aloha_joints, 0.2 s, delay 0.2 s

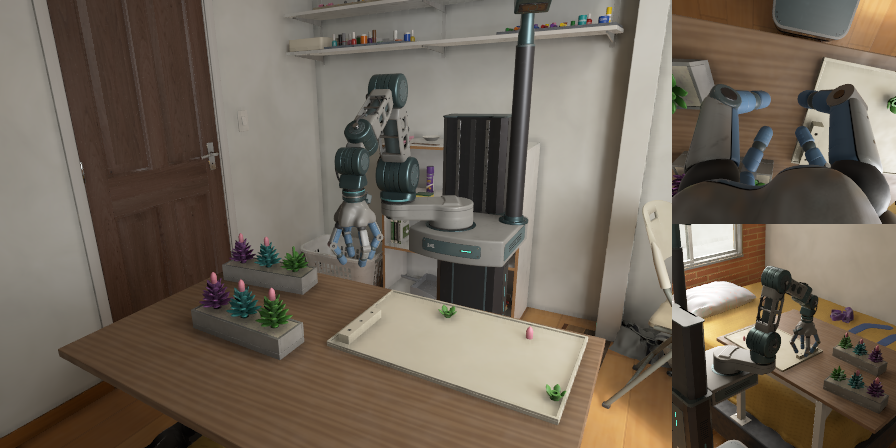R joints 63 -69 8 123 0 51 -49, 437 -118 131, -3 -1 -100, 58 82 -2, 55, tips 0 -37 157, 38 0 158, 0 37 157, -37 0 157. Torso joints 585. Base. Camera 1450 539 601, -78 -55 -30, -57 82 -4
[1.106, -1.213, 0.134, 2.146, 0.006, 0.890, -0.853, 0.35, 0.000, -0.037, 0.157, 0.038, 0.000, 0.158, 0.000, 0.037, 0.157, -0.037, 0.000, 0.157, 0.585, 0.000, 0.000, 0.000]

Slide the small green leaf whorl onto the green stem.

[1.000, -1.386, 0.188, 2.156, -0.030, 0.833, -0.643, 0.34, 0.000, -0.038, 0.157, 0.038, 0.000, 0.157, 0.000, 0.037, 0.158, -0.037, 0.000, 0.157, 0.585, 0.000, 0.000, 0.000]
